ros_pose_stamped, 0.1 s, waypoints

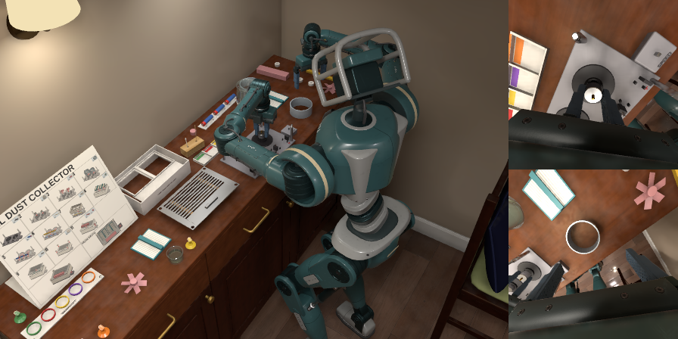R 481 -310 155, 0 1 -100, -26 -96 -1, 110. L 488 -46 46, 0 0 -100, -92 -40 0, 29. Base. Camera -644 1026 1359, 53 -48 -70, -69 -72 -4
right_pose: {position: {x: 0.4814, y: -0.3099, z: 0.1552}, orientation: {x: -0.991, y: 0.133, z: 0.002, w: 0.003}}
right_gripper: {position: 0.1100}
left_pose: {position: {x: 0.4881, y: -0.0459, z: 0.0457}, orientation: {x: 0.837, y: -0.547, z: -0.001, w: 0.001}}
left_gripper: {position: 0.0286}
base: {forward: 0.0000, left: 0.0000, turn_left: 0.000}

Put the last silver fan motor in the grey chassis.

right_pose: {position: {x: 0.4810, y: -0.3092, z: 0.1554}, orientation: {x: -0.991, y: 0.136, z: 0.001, w: 0.004}}
left_pose: {position: {x: 0.4882, y: -0.0458, z: 0.0407}, orientation: {x: 0.837, y: -0.547, z: -0.001, w: 0.001}}
left_gripper: {position: 0.0003}
base: {forward: -0.0001, left: 0.0002, turn_left: 0.000}
